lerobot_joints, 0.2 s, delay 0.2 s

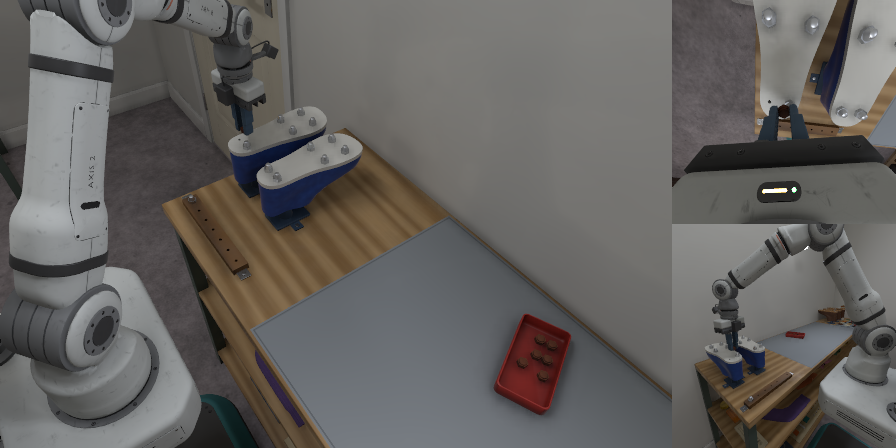R joints -38 28 96 0 56 -156, 493 339 188, 0 0 -100, 23 -97 0, 16. Torso joints 441. Base. Camera 148 -484 810, 40 55 -73, 82 -57 2
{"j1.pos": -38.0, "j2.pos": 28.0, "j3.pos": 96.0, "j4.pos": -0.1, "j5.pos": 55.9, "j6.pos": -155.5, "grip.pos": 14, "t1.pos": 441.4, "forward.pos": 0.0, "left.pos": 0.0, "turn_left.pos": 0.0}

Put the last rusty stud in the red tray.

{"j1.pos": -28.1, "j2.pos": 23.5, "j3.pos": 103.1, "j4.pos": -0.2, "j5.pos": 53.5, "j6.pos": -155.6, "grip.pos": 0, "t1.pos": 441.4, "forward.pos": 0.1, "left.pos": 0.0, "turn_left.pos": 0.0}
